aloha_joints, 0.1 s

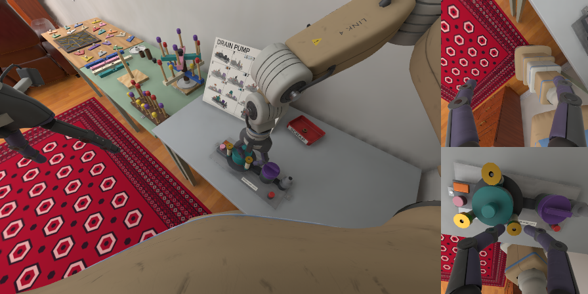R joints 112 12 -118 120 -61 8 -32, 287 -163 118, 0 0 -100, -67 -74 0, 31, tips 0 -24 146, 0 24 147. L joints 151 40 -122 131 -67 41 -93, 265 241 307, 0 0 -100, 0 -100 0, 126, tips 0 75 146, 0 -74 147. Torso joints 569. Base. Camera 68 -40 567, 53 -6 -84, -15 -99 -2
[2.636, 0.695, -2.123, 2.292, -1.175, 0.713, -1.623, 1.00, 0.000, 0.075, 0.146, 0.000, -0.074, 0.147, 1.955, 0.203, -2.056, 2.103, -1.063, 0.139, -0.565, 0.25, 0.000, -0.024, 0.146, 0.000, 0.024, 0.147, 0.569, 0.000, 0.000, 0.000]

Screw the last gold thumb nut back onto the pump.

[2.636, 0.696, -2.124, 2.292, -1.176, 0.712, -1.625, 1.00, 0.000, 0.075, 0.146, 0.000, -0.074, 0.147, 1.966, 0.198, -2.068, 2.108, -1.047, 0.140, -1.049, 0.24, 0.000, -0.024, 0.146, 0.000, 0.024, 0.147, 0.569, 0.000, 0.000, 0.000]
